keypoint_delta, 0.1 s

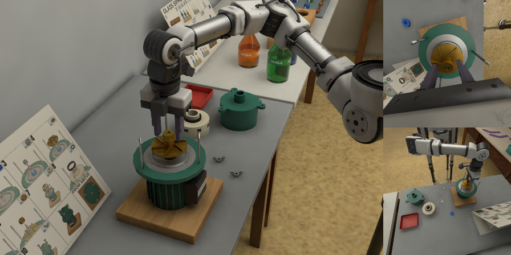R -63 604 848, 1 100 1, 92 -1 -40, 46. Base. Camera 845, -1 57 82, 100 1 0

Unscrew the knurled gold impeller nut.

R500500500537500484463500516
